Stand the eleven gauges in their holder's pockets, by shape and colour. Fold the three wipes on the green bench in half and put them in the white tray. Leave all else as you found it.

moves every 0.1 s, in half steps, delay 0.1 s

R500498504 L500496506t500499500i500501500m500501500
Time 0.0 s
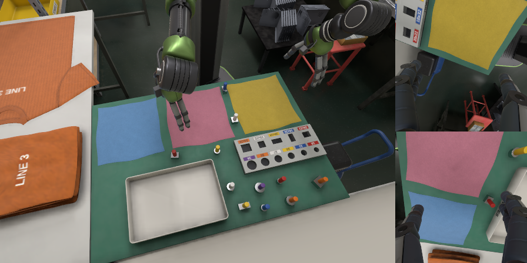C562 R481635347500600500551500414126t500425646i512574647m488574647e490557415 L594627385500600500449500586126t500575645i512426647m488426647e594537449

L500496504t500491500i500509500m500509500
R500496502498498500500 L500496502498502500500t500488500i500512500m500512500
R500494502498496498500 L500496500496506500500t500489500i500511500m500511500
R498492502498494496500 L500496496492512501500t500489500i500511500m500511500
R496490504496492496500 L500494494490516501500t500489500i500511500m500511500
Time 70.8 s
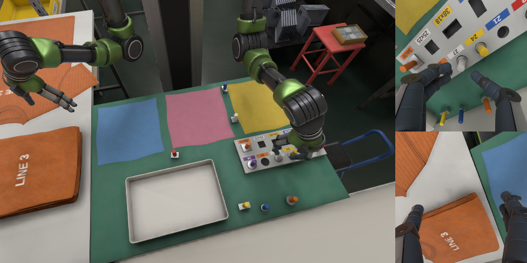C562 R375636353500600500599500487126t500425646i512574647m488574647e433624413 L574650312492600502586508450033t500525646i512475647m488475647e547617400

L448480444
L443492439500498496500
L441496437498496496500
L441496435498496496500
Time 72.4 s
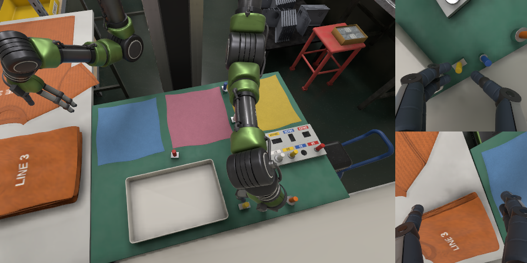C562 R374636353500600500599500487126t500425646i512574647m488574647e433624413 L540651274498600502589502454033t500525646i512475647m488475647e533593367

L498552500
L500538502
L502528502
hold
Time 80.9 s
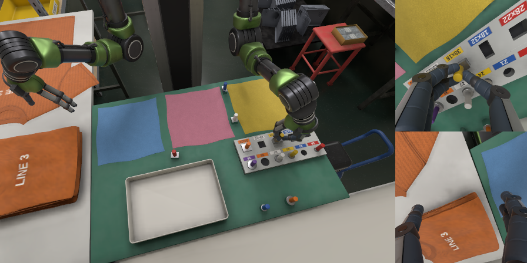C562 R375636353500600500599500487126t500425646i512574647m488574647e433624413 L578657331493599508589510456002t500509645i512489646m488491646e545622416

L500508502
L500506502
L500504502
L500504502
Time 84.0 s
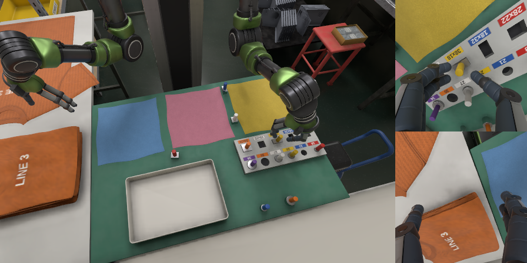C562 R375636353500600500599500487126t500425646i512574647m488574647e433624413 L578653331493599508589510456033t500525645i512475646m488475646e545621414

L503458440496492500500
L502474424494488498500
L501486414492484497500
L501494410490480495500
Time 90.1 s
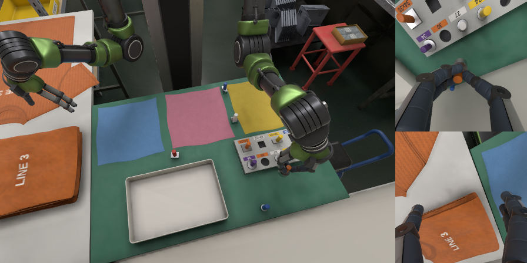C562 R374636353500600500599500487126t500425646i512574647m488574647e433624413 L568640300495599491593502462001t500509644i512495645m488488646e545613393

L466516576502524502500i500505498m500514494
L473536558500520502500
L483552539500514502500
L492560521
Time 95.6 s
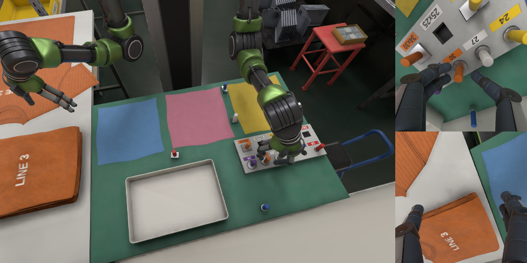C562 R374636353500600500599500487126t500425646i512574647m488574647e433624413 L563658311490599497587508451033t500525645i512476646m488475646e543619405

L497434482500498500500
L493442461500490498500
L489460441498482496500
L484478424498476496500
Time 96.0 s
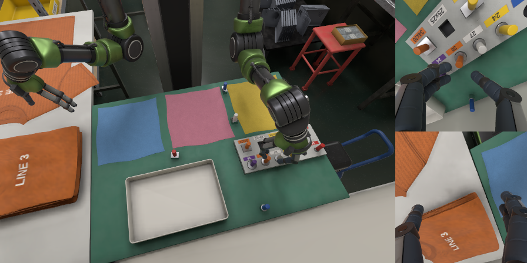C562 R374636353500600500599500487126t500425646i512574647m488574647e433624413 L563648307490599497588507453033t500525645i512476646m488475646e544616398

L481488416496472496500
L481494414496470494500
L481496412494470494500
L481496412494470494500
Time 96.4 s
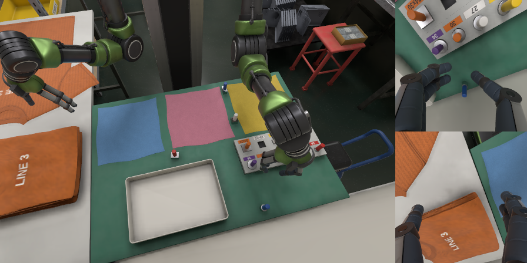C562 R374636353500600500599500487126t500425646i512574647m488574647e433624413 L560647296493600495593505465033t500525645i512476646m488475646e543611389

L481498412494472494500
L483504414496476494500
L484512419496482496500
L487532437
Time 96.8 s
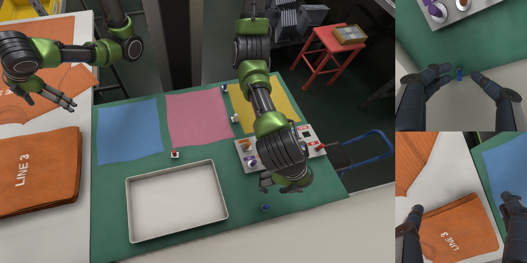C562 R374636353500600500599500487126t500425646i512574647m488574647e433624413 L557647280498600492598500481033t500525645i512476646m488475646e540599372

L491550457
L496562478
L497560492
L498550498
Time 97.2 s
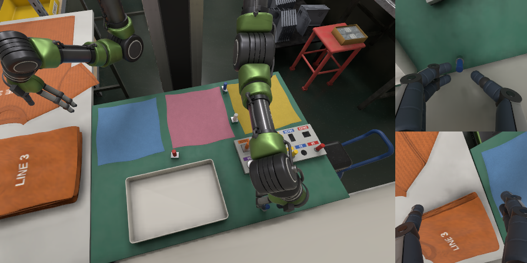C562 R374636353500600500599500487126t500425646i512574647m488574647e433624413 L555655272499600491599499484033t500525645i512476646m488475646e539593366

L500534502
hold
L502508502
L502502502
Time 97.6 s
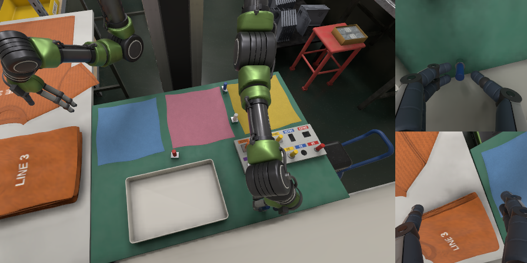C562 R374636353500600500599500487126t500425646i512574647m488574647e433624413 L555660272499600491599499484033t500525645i512476646m488475646e539592366

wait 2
Lt500496500i500503500m500504500
Lt500495500i500504500
Lm500505500
Lt500495500i500504500m500505500
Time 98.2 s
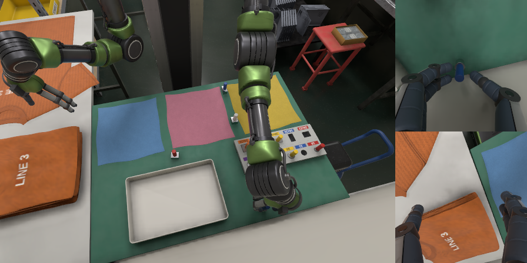C562 R374636353500600500599500487126t500425646i512574647m488574647e433624413 L555661272499600491599499484026t500522645i512478646m488479646e539592366

Lt500495500i500504500m500504500
Lt500495500m500505500
Lt500495500i500504500m500505500
Lt500495500i500504500m500505500
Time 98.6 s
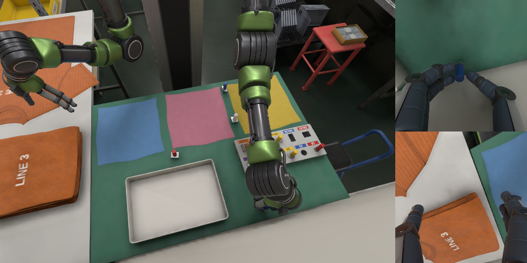C562 R374636353500600500599500487126t500425646i512574647m488574647e433624413 L555661272499600491599499484016t500516645i512482646m488484646e539592366

Lt500495500i500504500m500505500
Lt500495500i500504500m500505500
Lt500495500i500504500m500505500
Lt500501500i500504501m500499500
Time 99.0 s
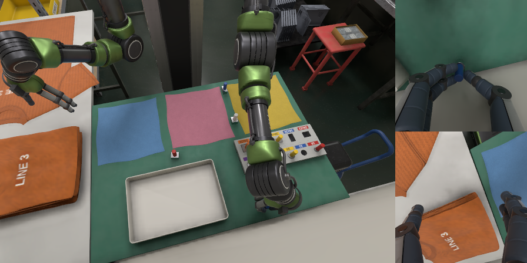C562 R374636353500600500599500487126t500425646i512574647m488574647e433624413 L555661272499600491599499484007t500511646i512486646m488488647e539592366

Lt500496498i500502499m500503498
Lt500490495i500506497m500507497
Lt500488495m500509497
Li500507497
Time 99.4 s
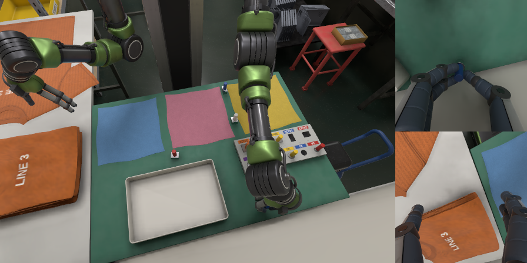C562 R374636353500600500599500487126t500425646i512574647m488574647e433624413 L555661272499600491599499484004t500510645i512487646m488490646e539592366

Lt500491496i500508497
Lm500507497
hold
hold
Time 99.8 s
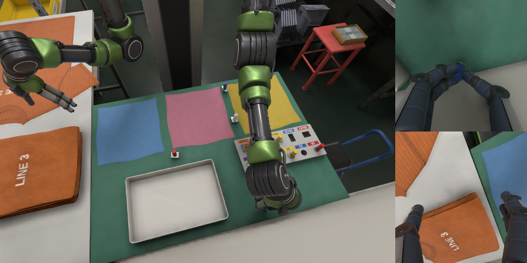C562 R374636353500600500599500487126t500425646i512574647m488574647e433624413 L555661272499600491599499484003t500509645i512487646m488490646e539592366

L500494502
L500488502
L500478502
L502468504
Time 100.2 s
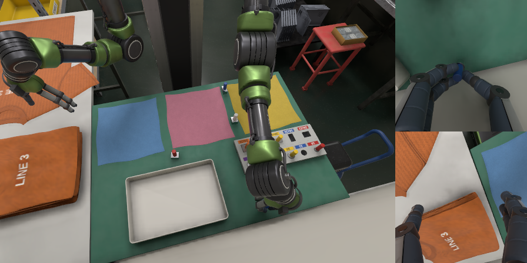C562 R374636353500600500599500487126t500425646i512574647m488574647e433624413 L555659272499600491599499484003t500509645i512487646m488490646e539592366

L502454504
L502444504
L502432502
L504428504i500509496
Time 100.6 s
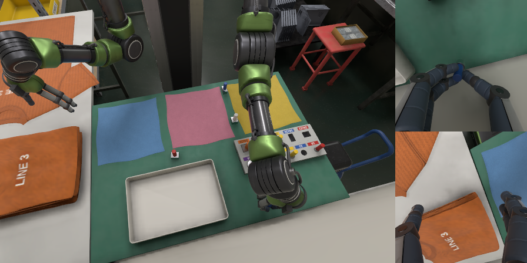C562 R374636353500600500599500487126t500425646i512574647m488574647e433624413 L555653272499600491599499484003t500509645i512487646m488490646e539593367

L513428515t500490496i500511496m500508497
L526434528t500488495i500512495m500509496
L541452545502502500500t500488494m500510496
L552470556502504500500
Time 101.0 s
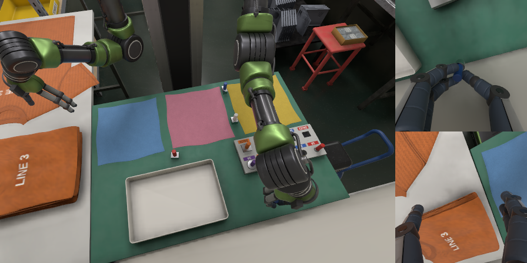C562 R374636353500600500599500487126t500425646i512574647m488574647e433624413 L558642275499600491599499484003t500509645i512488646m488491646e540596369

L559486565502510502500
L563494567500512502500
L563498569500516502500
L563498569502516502500
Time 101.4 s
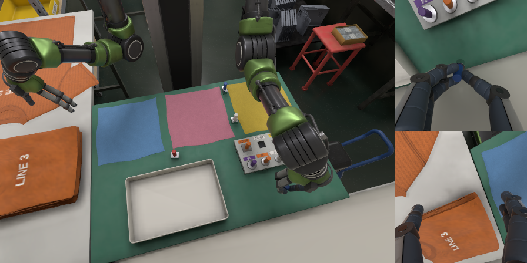C562 R374636353500600500599500487126t500425646i512574647m488574647e433624413 L568640285498600491598500478002t500508644i512488646m488491646e545604378

L563498567502518502500
L565498567502518504500
L565500567502518504500
L565500569502518502500
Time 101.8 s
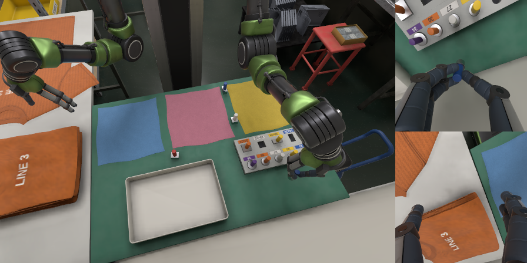C562 R374636353500600500599500487126t500425646i512574647m488574647e433624413 L578640295495600492595502469002t500508644i512488646m488491646e549609386

L563498569502516502500
L563498567500516502500
L563498567500516502500
L563500567502518502500
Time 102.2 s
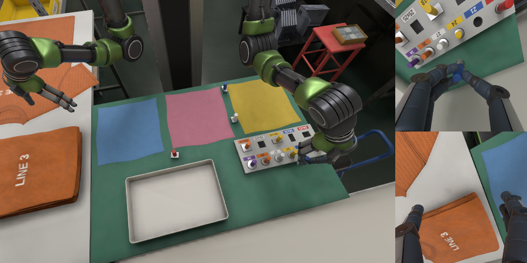C562 R375636353500600500599500487126t500425646i512574647m488574647e433624413 L587640306493600493592504460002t500508644i512488646m488491646e552613394

L563498567502518502500
L561502567502516502500
L554516558500512502500
L544534550500508502500
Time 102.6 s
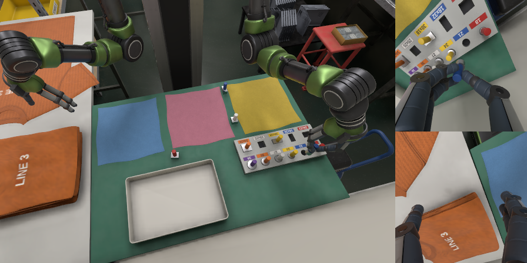C562 R375636353500600500599500487126t500425646i512574647m488574647e433624413 L597641316491599495588505452002t500508644i512488646m488491646e555616401

L529546534
L517554519
L507552511t500489496i500513495
L502546504
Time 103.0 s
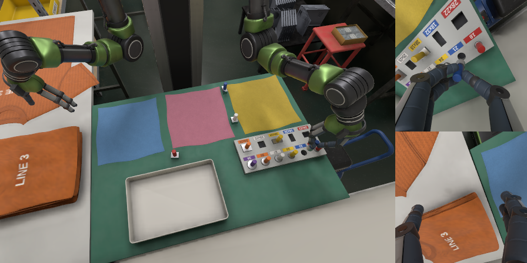C562 R375636353500600500599500487126t500425646i512574647m488574647e433624413 L601647320490599495587506451002t500508644i512488646m488491646e555617405

L500534502
L500522502
L500514502
hold
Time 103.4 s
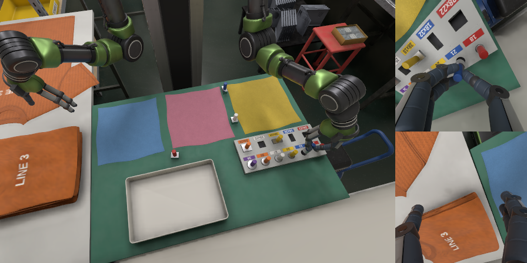C562 R375636353500600500599500487126t500425646i512574647m488574647e433624413 L601653320490599495587506451002t500509645i512488646m488491646e554618407

hold
hold
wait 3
L498498500502502498500
L498500498504502496500
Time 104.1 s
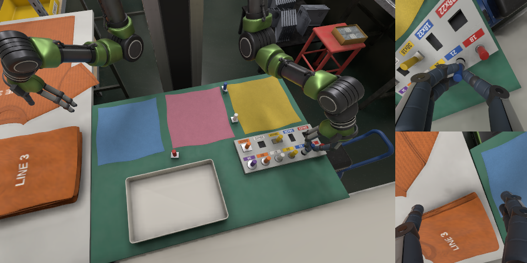C562 R375636353500600500599500487126t500425646i512574647m488574647e433624413 L601654320491599495587506451002t500509645i512488646m488491646e554618407

L496504498504500494500
L498508498
L498508500
L500506502
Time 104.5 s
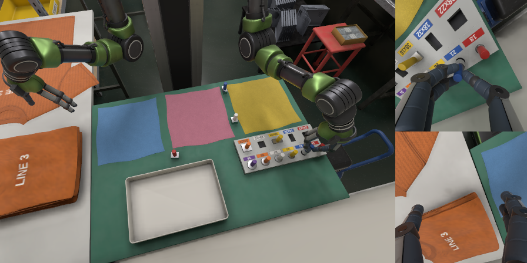C562 R375636353500600500599500487126t500425646i512574647m488574647e433624413 L601655319493600497587505451002t500509645i512488646m488491646e554618406

L500504502
L500504502
L500504502
L500506502
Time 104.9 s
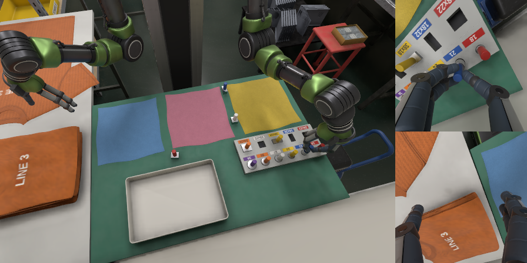C562 R375636353500600500599500487126t500425646i512574647m488574647e433624413 L601656319493600497587505451002t500509645i512488646m488491646e554618406

L500508502
L500508502
L500508502
L500508502
